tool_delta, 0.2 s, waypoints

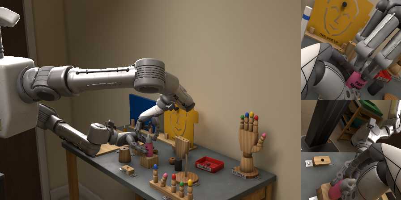R -20 572 1535, -1 100 2, -100 -1 10, 34, tips 14 25 134, 26 75 135, 7 76 135, -11 44 71. L -22 628 1542, 75 43 -51, -56 0 -83, 24, tips 15 -29 134, 25 -69 135, 7 -69 135, -11 -47 60. Base. Camera 1521, 0 25 97, 100 2 0

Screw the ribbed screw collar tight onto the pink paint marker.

R501500500500502446499t500500500m499501500r500500500 L500500500500500500485t508453477i497523491m498522489r500500500 B500500500
